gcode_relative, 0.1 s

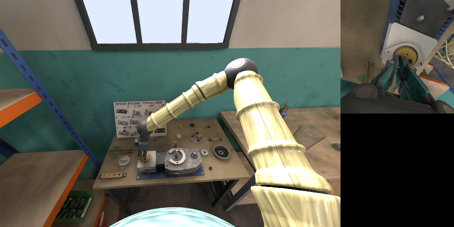R 564 140 930, -1 21 -98, -100 -6 0, 7. Camera 137 -7 1575, 79 -6 -61, -7 -100 0

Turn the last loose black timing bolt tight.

G91 G1 X2.5 Y-0.6 Z0.0 A0.1 B0.0 C-8.1 S0.2
